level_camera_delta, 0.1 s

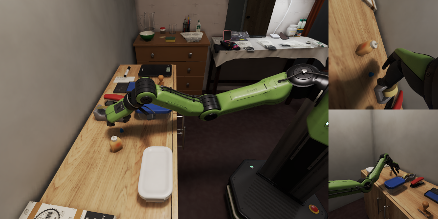R -198 471 493, -19 87 46, -93 -1 -37, 20, tips 15 22 124, 15 71 125, 6 43 74, -10 40 66. Camera 1327, -2 64 77, 100 3 0

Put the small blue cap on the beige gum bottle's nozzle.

R501509502500501500501t500500500i500499500m500500500r500500500
